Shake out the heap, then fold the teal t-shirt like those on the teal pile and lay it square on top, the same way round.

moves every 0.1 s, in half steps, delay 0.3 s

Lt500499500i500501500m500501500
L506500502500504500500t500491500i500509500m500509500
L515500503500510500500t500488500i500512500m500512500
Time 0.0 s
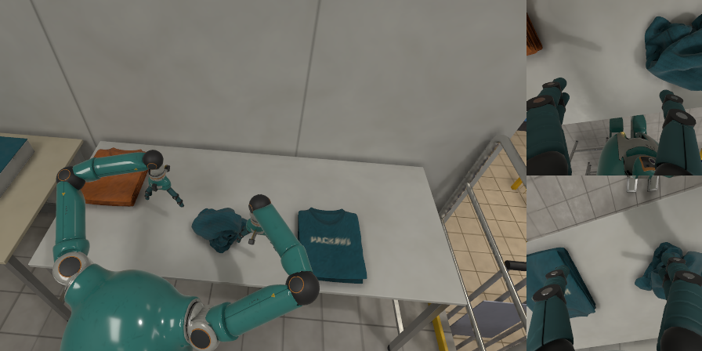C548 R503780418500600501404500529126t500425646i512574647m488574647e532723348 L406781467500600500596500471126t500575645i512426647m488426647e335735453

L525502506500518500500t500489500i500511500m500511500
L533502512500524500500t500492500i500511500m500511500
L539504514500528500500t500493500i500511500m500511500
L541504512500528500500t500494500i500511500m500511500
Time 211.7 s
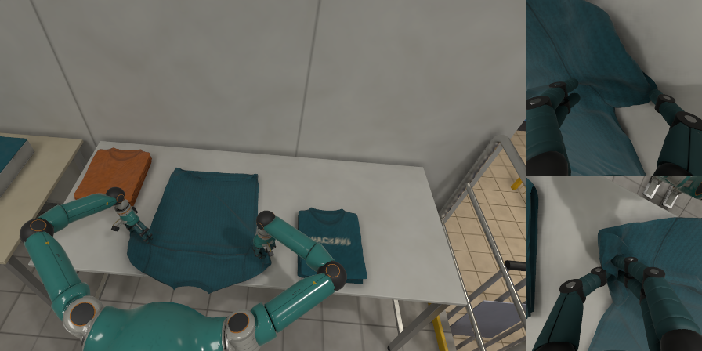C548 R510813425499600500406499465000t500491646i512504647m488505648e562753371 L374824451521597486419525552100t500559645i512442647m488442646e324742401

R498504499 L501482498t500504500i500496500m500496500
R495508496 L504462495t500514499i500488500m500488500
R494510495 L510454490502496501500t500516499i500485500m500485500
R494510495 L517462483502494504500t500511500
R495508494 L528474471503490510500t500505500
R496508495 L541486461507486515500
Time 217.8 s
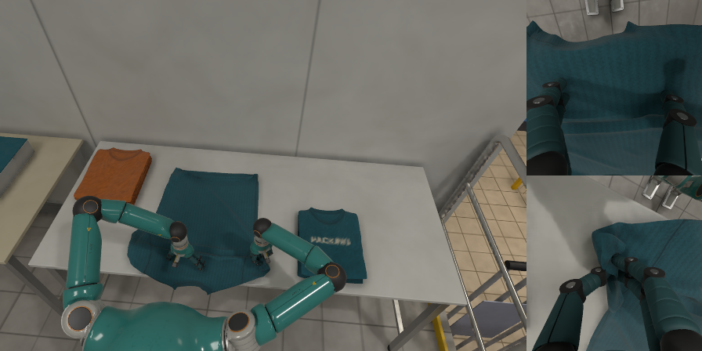C548 R507820421500600500406499465000t500491646i512504647m488505648e562755371 L429825419500600500403500524126t500576645i512426647m488426646e365729415

L498512499
L500510500
L500508500
L500500500t500499501
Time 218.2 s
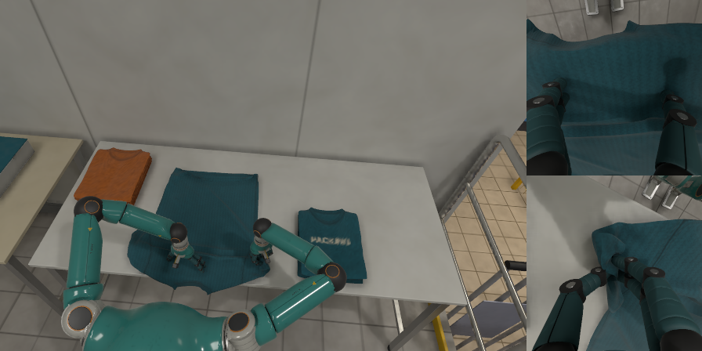C548 R507820421500600500406499465000t500491646i512504647m488505648e562755371 L429827419500600500403500524126t500576645i512426647m488426646e365731415

Lt500498501
hold
hold
hold
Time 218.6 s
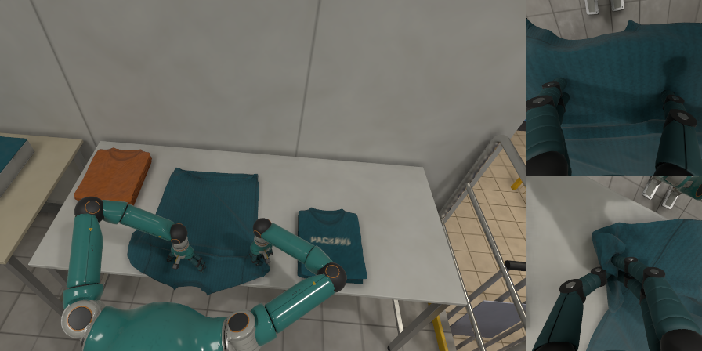C548 R507820421500600500406499465000t500491646i512504647m488505648e562755371 L429827419500600500403500524126t500576645i512426646m488426646e365731415

hold
Lt500498500
L498500499t500498501
L498502496t500498501m500500501
L499502492
L499502487
L499502484
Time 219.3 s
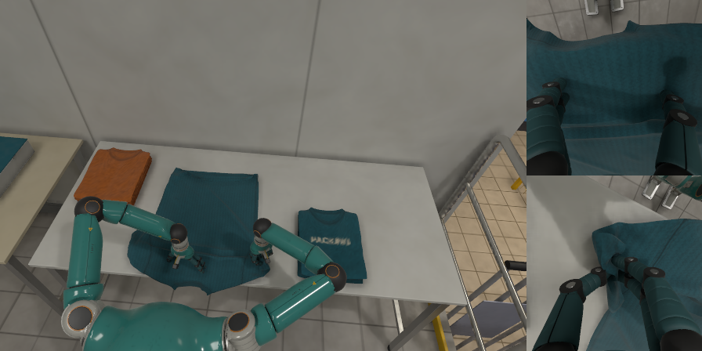C548 R507820421500600500406499465000t500491646i512504647m488505648e562755371 L429827419500600500403500524126t500575646i512426646m488426646e365731415

L499502482i500500501m500501500
L497502483
L498502486
L499502492
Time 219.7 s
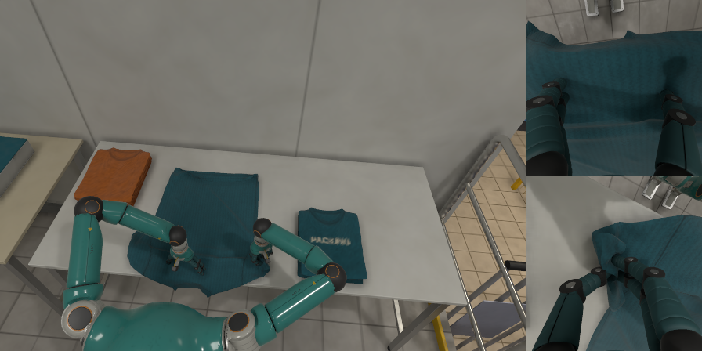C548 R507820421500600500406499465000t500491646i512504647m488505648e562755371 L429827416500600500403500524126t500575646i512426646m488426647e365730415

Li500501500
L500502497t500499500
hold
hold
